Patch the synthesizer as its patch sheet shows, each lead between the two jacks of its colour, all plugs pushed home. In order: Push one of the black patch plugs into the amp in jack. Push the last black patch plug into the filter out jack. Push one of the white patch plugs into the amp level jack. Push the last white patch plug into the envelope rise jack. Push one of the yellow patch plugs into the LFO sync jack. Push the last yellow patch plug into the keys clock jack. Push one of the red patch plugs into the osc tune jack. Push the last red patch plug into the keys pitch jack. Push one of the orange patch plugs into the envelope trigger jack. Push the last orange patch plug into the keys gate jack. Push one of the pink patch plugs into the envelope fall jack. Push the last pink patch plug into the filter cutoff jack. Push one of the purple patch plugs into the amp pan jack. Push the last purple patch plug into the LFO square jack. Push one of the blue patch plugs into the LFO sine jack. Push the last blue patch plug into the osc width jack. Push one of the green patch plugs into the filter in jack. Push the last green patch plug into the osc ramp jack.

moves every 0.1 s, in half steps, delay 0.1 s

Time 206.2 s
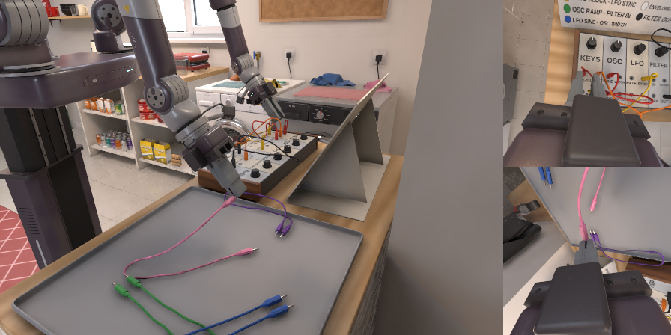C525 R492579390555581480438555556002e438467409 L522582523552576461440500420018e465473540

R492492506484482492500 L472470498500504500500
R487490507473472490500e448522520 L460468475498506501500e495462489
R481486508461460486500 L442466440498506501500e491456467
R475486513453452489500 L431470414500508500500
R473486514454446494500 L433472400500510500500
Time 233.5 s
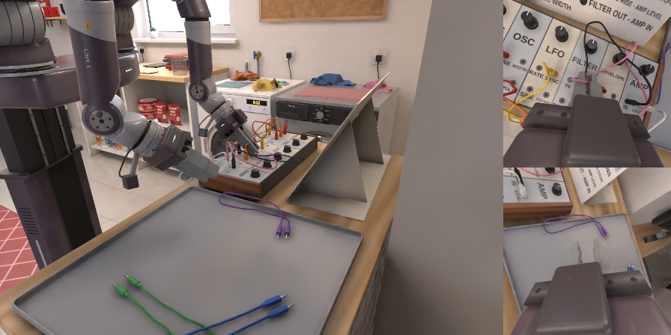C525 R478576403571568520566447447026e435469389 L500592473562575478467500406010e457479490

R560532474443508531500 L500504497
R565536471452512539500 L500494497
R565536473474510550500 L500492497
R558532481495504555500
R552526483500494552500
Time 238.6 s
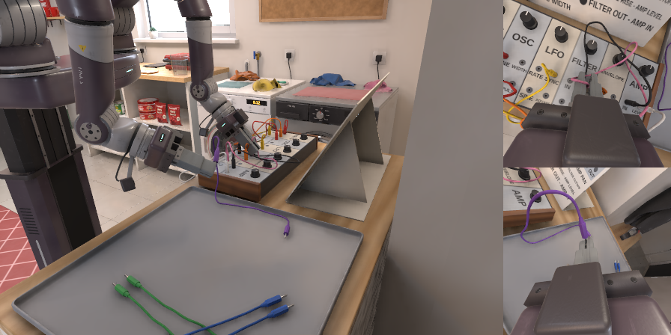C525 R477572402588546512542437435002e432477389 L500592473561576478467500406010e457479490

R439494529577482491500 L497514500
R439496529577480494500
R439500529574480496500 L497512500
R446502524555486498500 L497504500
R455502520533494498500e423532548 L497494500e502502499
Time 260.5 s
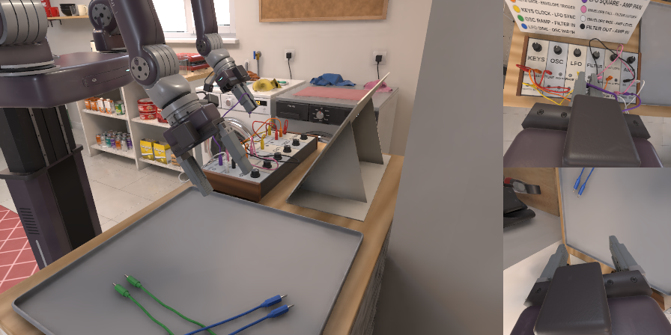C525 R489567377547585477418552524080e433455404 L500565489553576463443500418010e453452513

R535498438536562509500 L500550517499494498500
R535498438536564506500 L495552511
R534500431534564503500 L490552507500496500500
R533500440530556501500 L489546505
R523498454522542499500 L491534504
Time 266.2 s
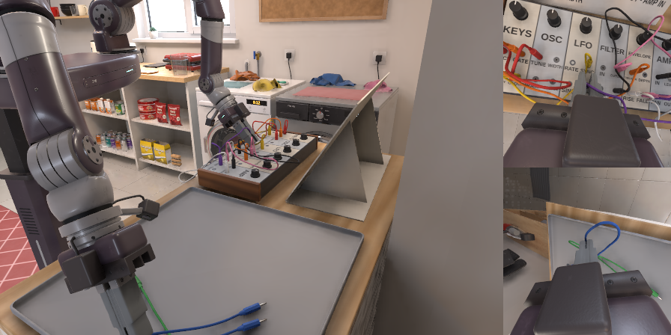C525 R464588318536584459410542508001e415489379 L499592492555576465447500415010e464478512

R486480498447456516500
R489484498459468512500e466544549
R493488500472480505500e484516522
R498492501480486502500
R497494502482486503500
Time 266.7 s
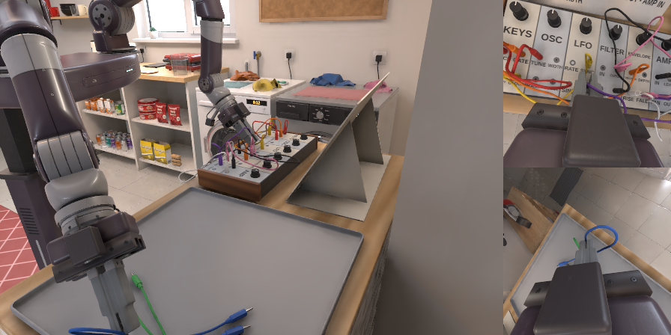C525 R462583316541571443409528469001e406498393 L499592492555576465447500415010e464478512

R494492499481488504500
R494490499480488502500
R496486501469484505500
R494478499453476509500
R494474499439472514500
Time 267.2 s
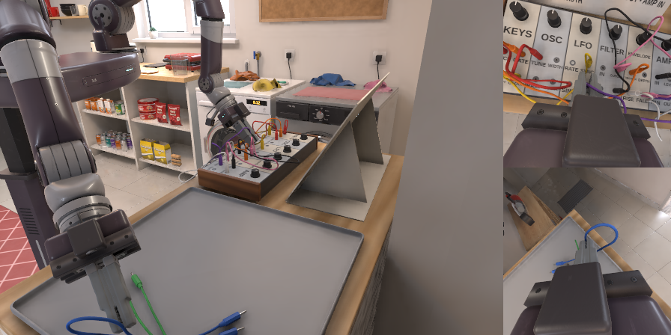C525 R461582316547560435413518453001e405497393 L499592492555576465447500415010e465478512

R494474502434472518500
R497474502436472524500
R498476504441470535500
R500476503445470540500
R501476504447470543500
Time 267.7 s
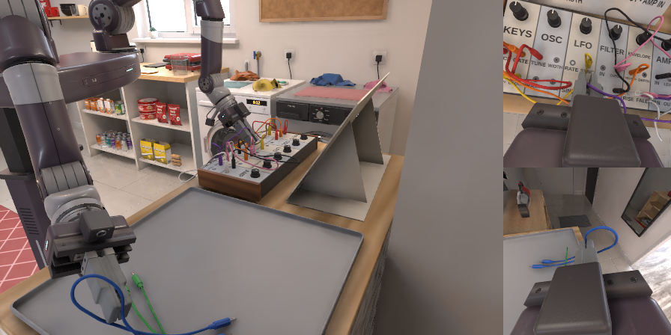C525 R461576316557532424430470435001e405500392 L499592492555576465447500415010e464478512

R502476506447470543500
R503476505447468543500
R503478505450468543500
R503478505450470543500
R502478506450470543500
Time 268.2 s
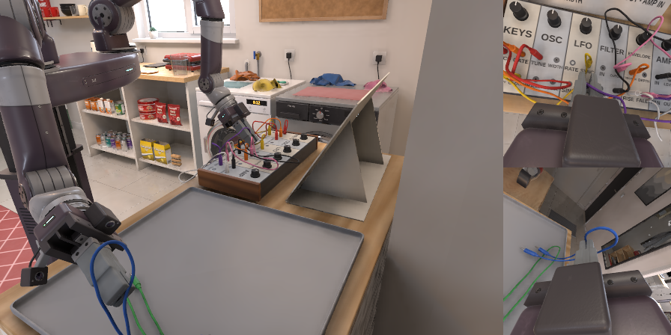C525 R462570317569521431475417450001e402500391 L499592492555576465447500415010e465478512

R503478505450468543500
R503478505450466543500
R503476505451464542500
R503476508453464544500
R503476508454464543500
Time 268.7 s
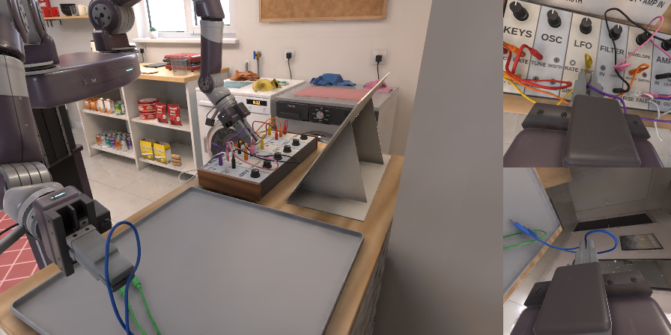C525 R463564318580522444521403491001e399497388 L499592492555576465447500415010e465478512

R503476508455462544500
R503476505457458543500
R503476505458456545500
R503478508460454544500
R503476508463452541500
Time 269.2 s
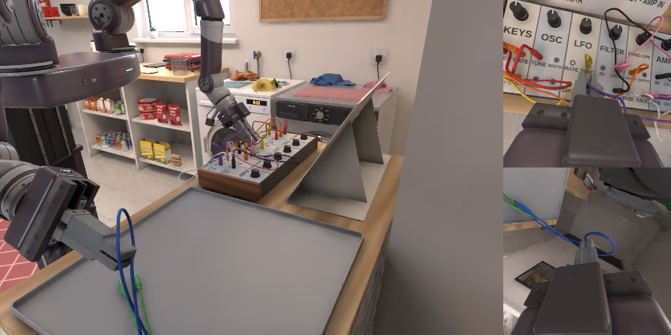C525 R465559319585536463550424541001e396490386 L499592492555576465447500415010e465478512

R503474508465450540500
R502474506465450540500
R502474506466448539500
R503474508469444539500
R503474508472442537500
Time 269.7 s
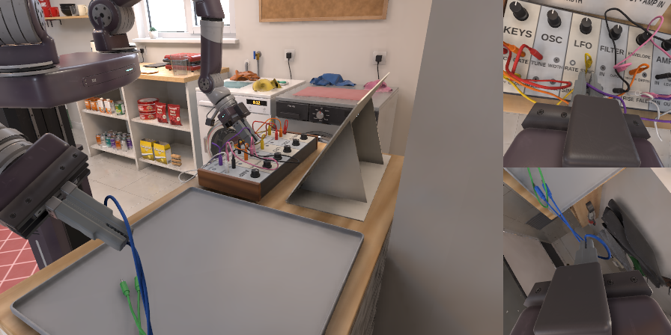C525 R466553321580558486542462582001e397480382 L499592492555576465447500415010e465478512

R503472508474442536500
R503472508475440537500
R501472509477440536500
R501470509478440535500
R502476506484454526500
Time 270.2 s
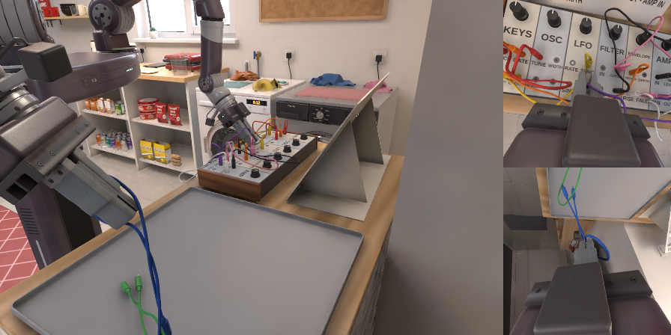C525 R467547322559581507499492600001e403473376 L499592492555576465447500415010e464478512

R500486503492476513500
hold
hold
R498498504
hold
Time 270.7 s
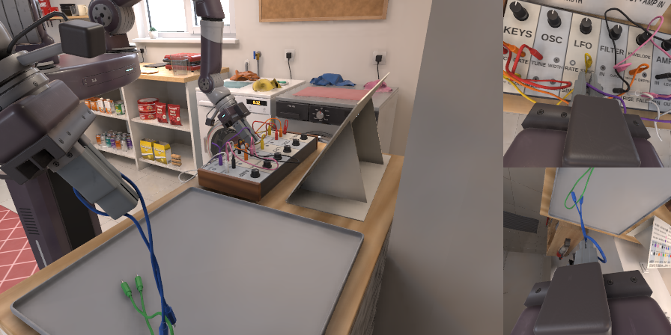C525 R467544322550586511484497599001e407473374 L499592492555576465447500415010e464478512

hold
R499498506
hold
hold
hold
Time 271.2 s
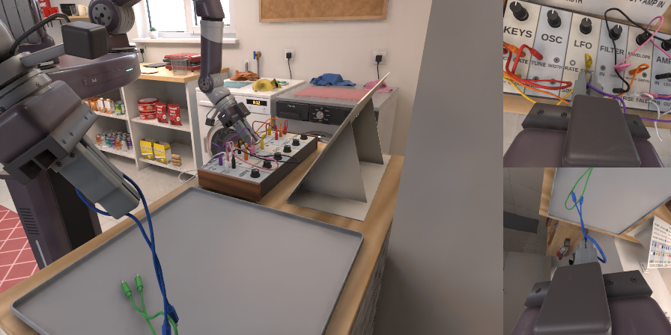C525 R467545323550586511484497599001e407473374 L499592492555576465447500415010e464478512

hold
hold
R502482506493478510500
R503466508486458522500
R503462508488464518500
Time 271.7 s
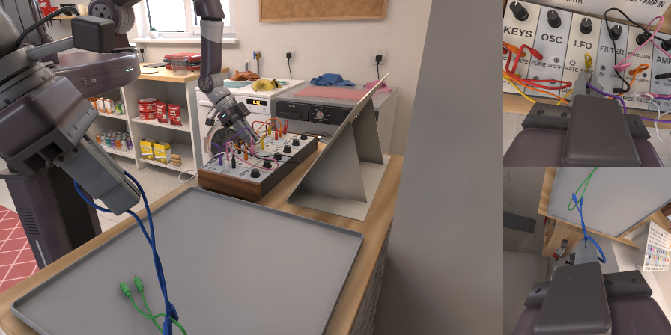C525 R468543323545588513474499597001e408473374 L499592492555576465447500415010e465478512

R503470508496484508500
R500482507
hold
hold
R498496501
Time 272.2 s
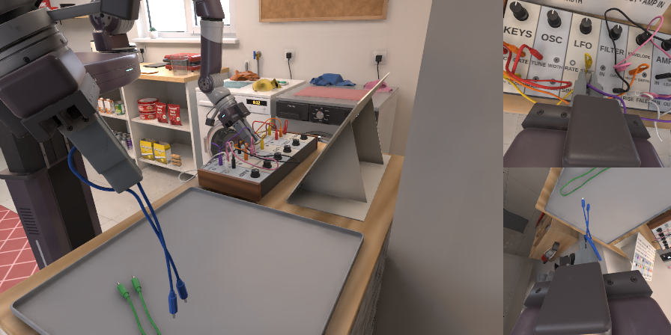C525 R469538324538591515463500593001e411471373 L499592492555576465447500415010e465478512

hold
hold
R498498504
hold
hold
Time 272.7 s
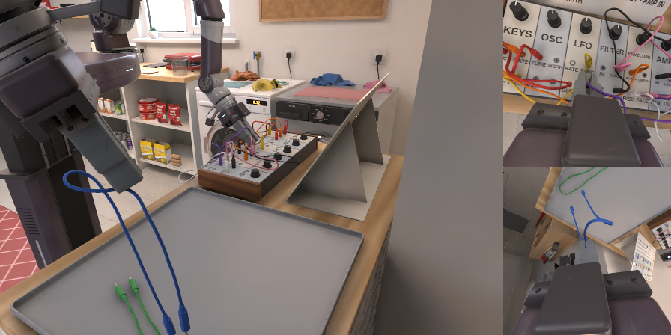C525 R469538324538591515463500593001e411471373 L499592492555576465447500415010e464478512

hold
hold
hold
hold
hold
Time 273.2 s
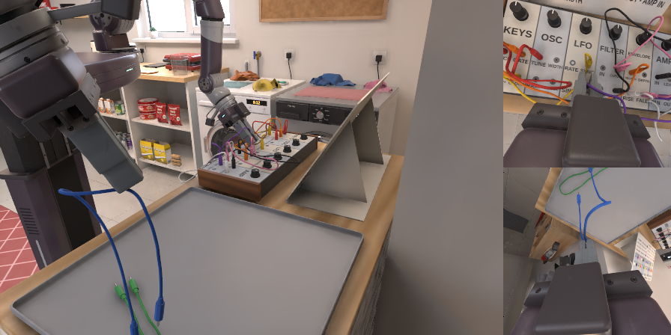C525 R469538324538591515463500593001e411471373 L499592492555576465447500415010e464478512

hold
hold
hold
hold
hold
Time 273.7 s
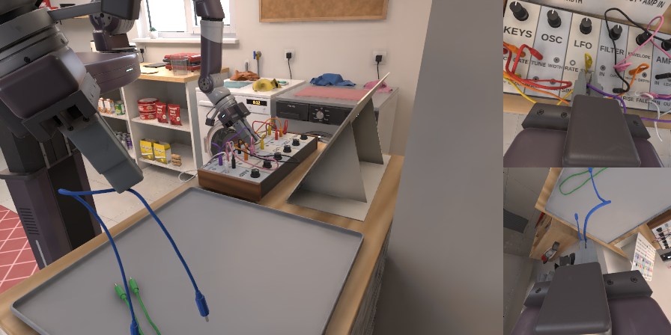C525 R469538324538591515463500593001e411471373 L499592492555576465447500415010e464478512

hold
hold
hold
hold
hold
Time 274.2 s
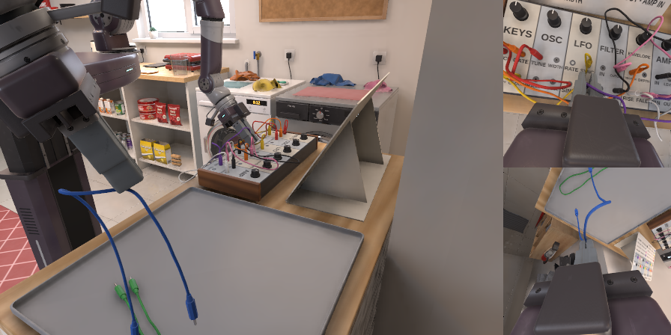C525 R469538324538591515463500593001e411471373 L499592492555576465447500415010e464478512

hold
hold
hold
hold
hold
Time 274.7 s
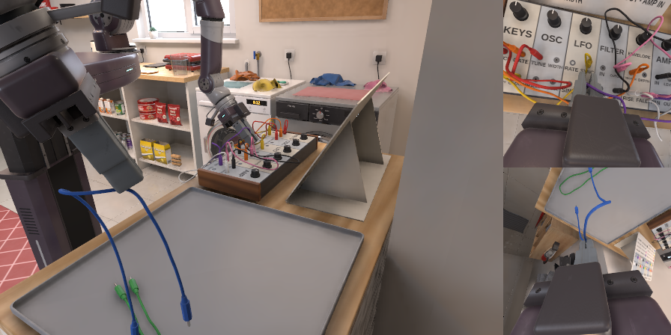C525 R469538324538591515463500593001e411471373 L499592492555576465447500415010e464478512

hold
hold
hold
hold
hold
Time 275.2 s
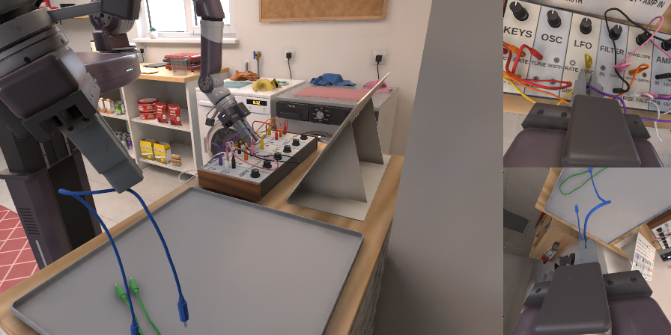C525 R469538324538591515463500593001e411471373 L499592492555576465447500415010e464478512

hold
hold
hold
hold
R507492524500496500500 L498500501
R519488548500494500500 L498502501
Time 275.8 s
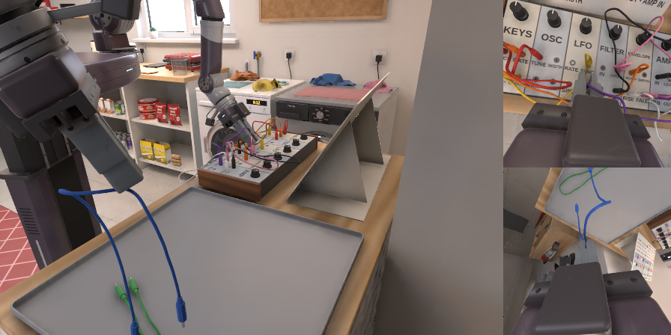C525 R469538324538591515463500593001e411471373 L499592492555576465447500415010e464478512

R529482565500492500500
R534482574501492502500
R533488580501492502500
R528498581501494502500
R517514579503496500500
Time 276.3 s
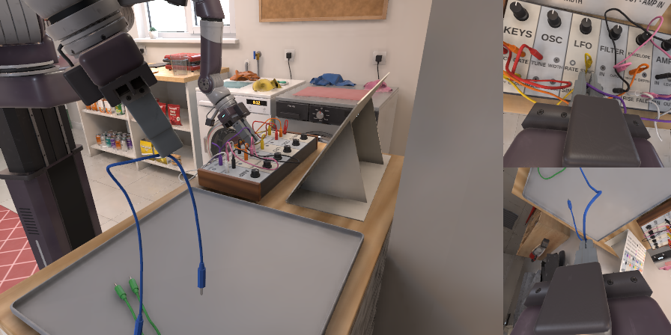C525 R476535340536592517458500591001e414464383 L499592492556575465447500415010e465479513

R508530576504498502500
R500544572502500503500
R495552568501500504500
R491556566501502504500
R489556564501502504500
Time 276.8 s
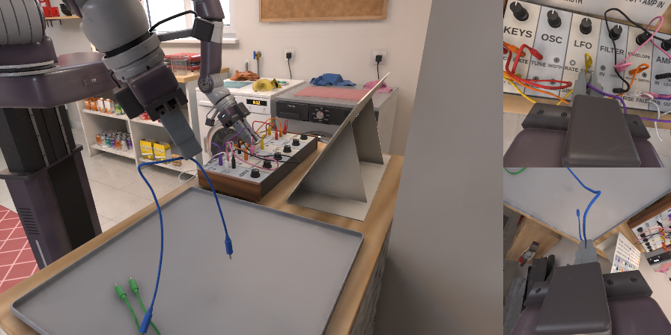C525 R478546360533592519457497590001e415462392 L499592492555576465447500415010e465479512

R489556564501502504500
R491556563498500504500
R491556563498500504500
R491556563497498507500
R491554563497498507500
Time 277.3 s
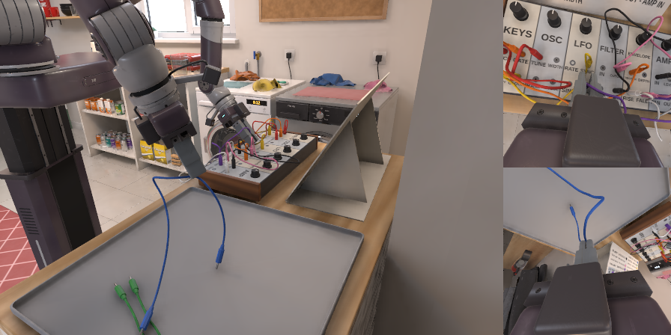C525 R476561377530594518458496591001e416464399 L499592492555576465447500415010e465479512

R489556564497496507500
R489556564496496505500
R490556561495494506500
R490556561495492506500
R489556564496492505500
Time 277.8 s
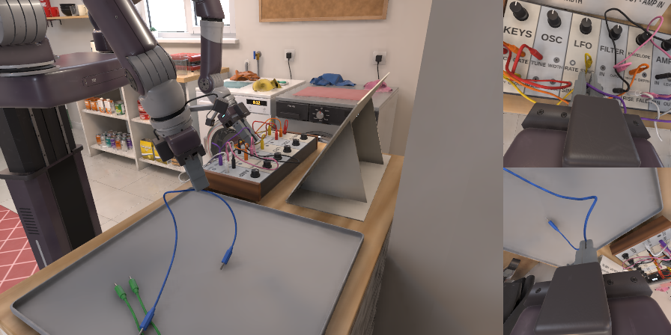C525 R474575391524596515455497589001e420468406 L499592492555576465447500415010e465479512

R489556564496490505500
R491556563493490505500
R490556561493488505500
R490554561495486503500
R490554561495486503500e527534530
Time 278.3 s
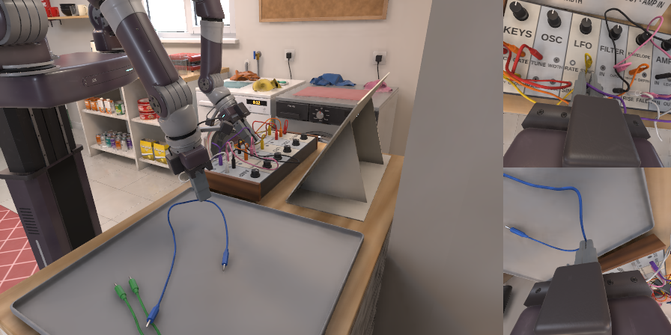C525 R472592409516598512446499584001e426476413 L499592492555576465447500415010e465478512

R489554560494486502500e529532531
R489544547497488500500e526526523
R492528530500492500500e517518513
R498512514e506510505
R498502504500498500521e500504500
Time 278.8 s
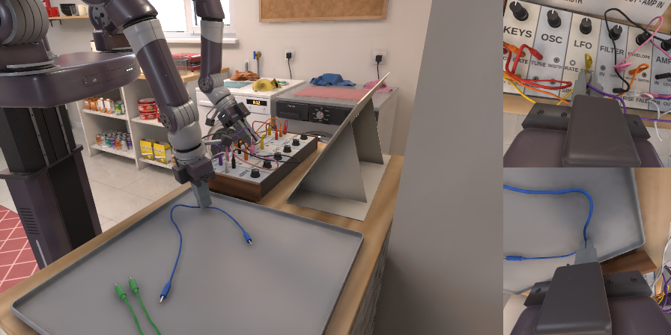C525 R469603420513599510438500579001e433483419 L499592492555575465447500415010e465478512

R500498500
hold
hold
R498494501502502499500
R500468497503508498500
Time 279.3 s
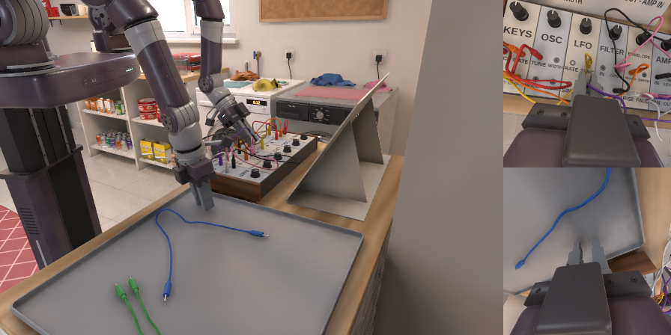C525 R470603421513599511438500578022e433484420 L499592492555575465447500415010e465479512

R501442492507518495500
R506438481515538490500
R509452471524556485500e453476472
R513464466528564480500e451490473
R514470465526566474500e449498480 Le502502499
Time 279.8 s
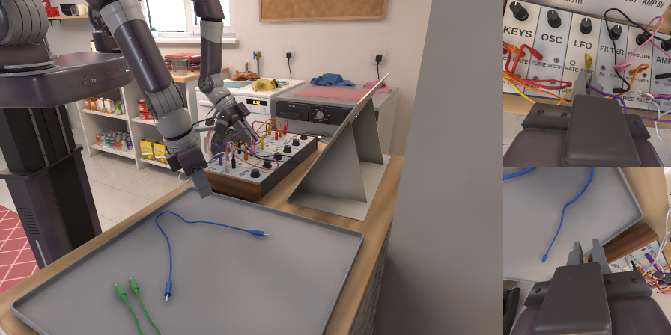C525 R471591416526595517465493593022e425476417 L499592492556575465447500415010e465479512

R513474466522562472500e460498485
R513474466519560472540e475494486
R513476466518562467540e486496488 L498502501
R514478461516564464540e494500492
R515476455510564463518
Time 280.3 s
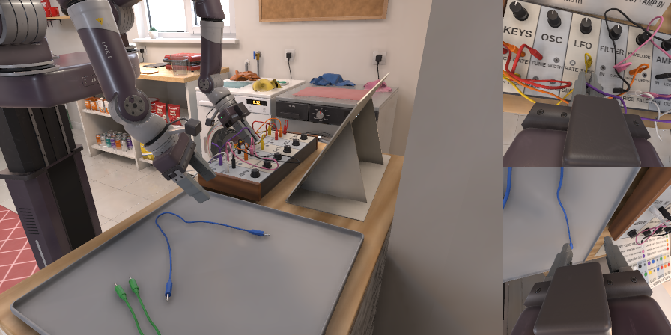C525 R474585407558581511515476596064e416475412 L499592492555575465447500415010e465479512

R513474453509566464500
R512472452510568466500
R512472452509566469500
R508480467504546478500
R502490489500522490500
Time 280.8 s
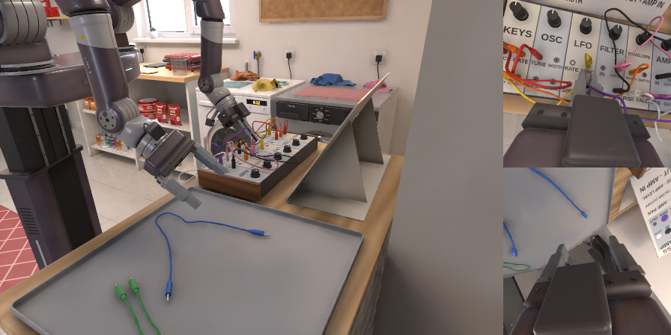C525 R478579395576561478555458572080e418476413 L499592492555575465447500415010e465479512

Re525494494
Re526494489
hold
hold
hold
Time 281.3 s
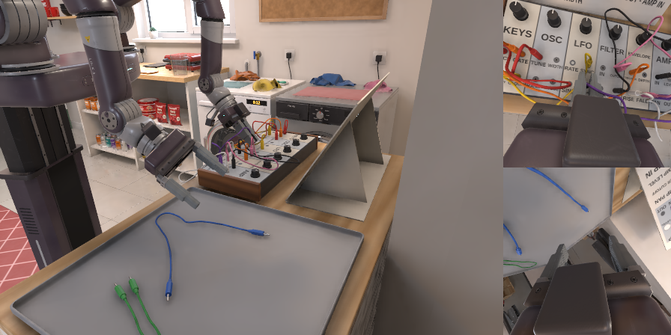C525 R478578394576560474558457570080e421476414 L499592492555575465447500415010e465479512

hold
R500498500
R502498499
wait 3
R505488479511510522500 L497508502
R511478457521518544500 L497514502
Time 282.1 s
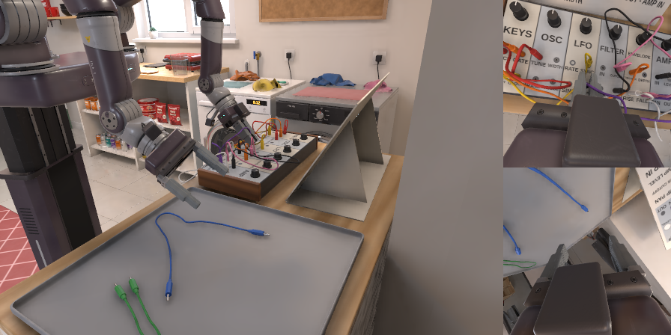C525 R478578394576559474557457570080e421476414 L499592492555575465447500415010e465479512

R514472448529520558500 L497516502
R513472449531516567500
R515466442528514571500
R518460436523512570500 L497514502
R514464441516508557500 L498504501
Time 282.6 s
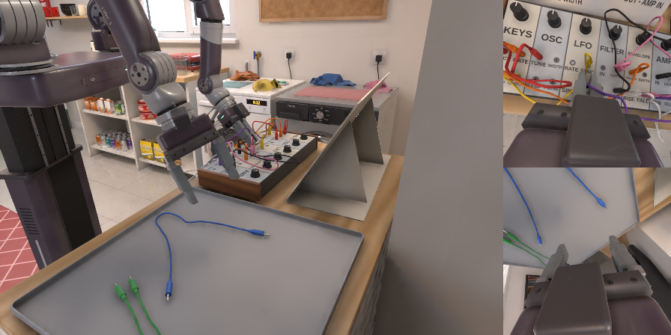C525 R482572382535592483582478552080e426462408 L499592492556575464447500415010e465480513

R509472457509506540500 L498496501
R502482479504502519500 L498494501
R497490492500500507500
hold
hold
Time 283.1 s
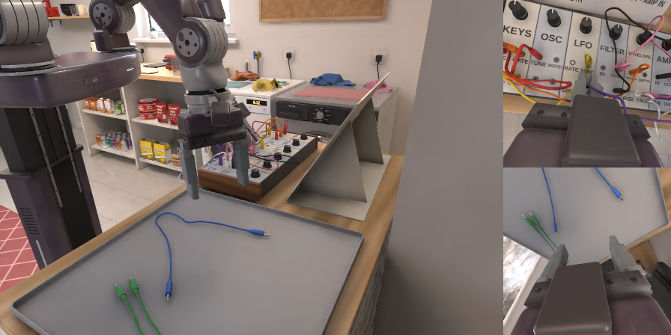C525 R484567372505599491588500548080e433465402 L499592492555576465447500415010e465478512

hold
hold
hold
R497500502
hold
hold
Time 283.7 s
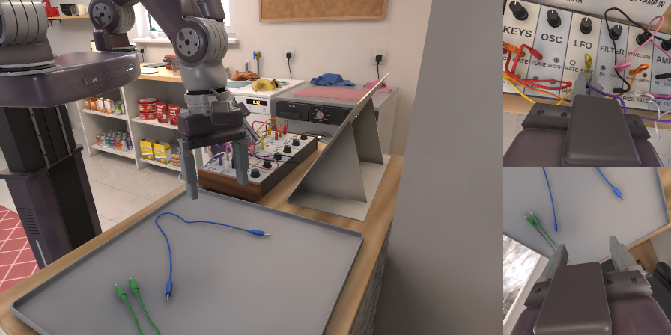C525 R484567372505599491588500548080e433465402 L499592492555576465447500415010e465478512

hold
R504508509499496498460 L497504502
R510518517498492497460 L497510502
R516528526497486495460 L497512502
R523534528494480495479
R525536531493476493500 L498506501
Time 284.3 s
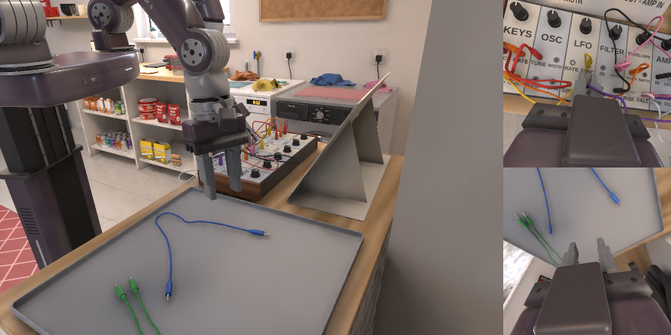C525 R487571376508599489584499554026e435467403 L499592492556575465447500415010e465479513

R525536531491476491500 L498500501501500502510
R522532531493474490500 L498500501501500502508
R519532530493474490500
R519532530491474491500
R521534532491474491500 L492494503
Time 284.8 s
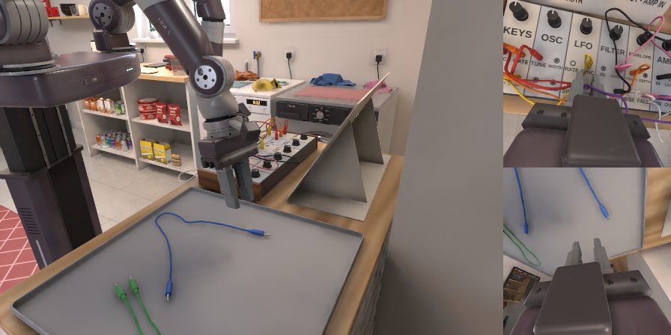C525 R493581384517597485570498572026e438473408 L499592492555576465447500415018e465479512

R522534531493474490500 L479474512
R522534531493474490500 L462450522
R522534531494476492500 L449428532
R519532530494480492500 L442416536500500500512
R515524524495486493500 L446406534501498502500
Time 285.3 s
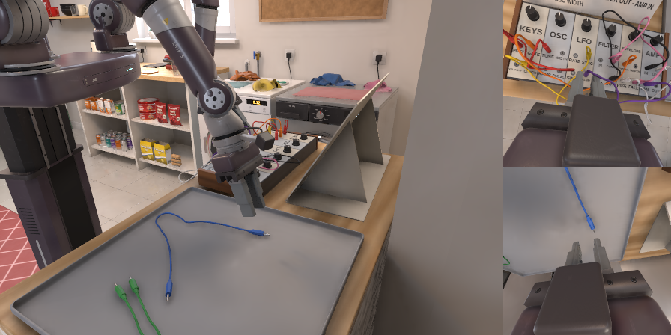C525 R500590391527595484552500586026e441481412 L491581497555576465447500415018e462470516

R509516516498492497500 L452404529
R505506507 L465422520
L479448512
L492472506
L497488502
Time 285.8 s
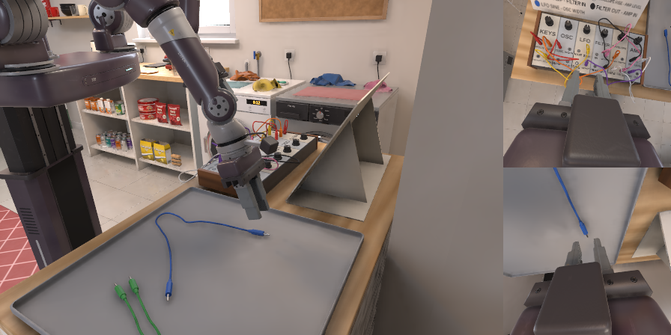C525 R501593394530594484547500588026e442485414 L482563502555576466448500415030e450449522

hold
hold
R510514493499500498489 Le491500501
R520530486499502498500
R524538485
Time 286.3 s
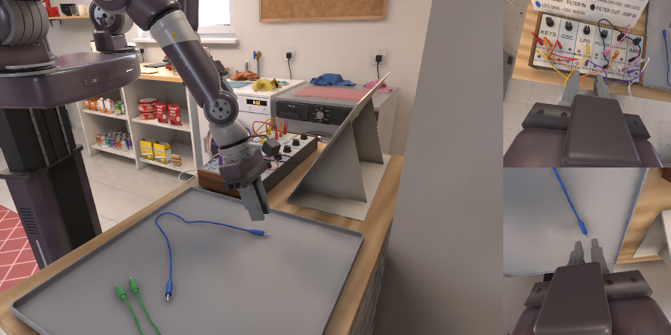C525 R503596393530594484547500588015e442486413 L482561502555576466448500415030e449448522

R524530485500502500500
R516528488500502500500
R511522492
R505514497
R500506500
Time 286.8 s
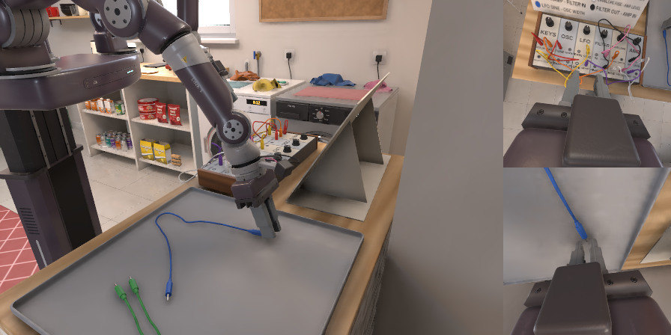C525 R508604390530594483549500587015e446497411 L482561502555576466448500415030e448448522

R498502501
R498500501
hold
R497498500500500500485
hold
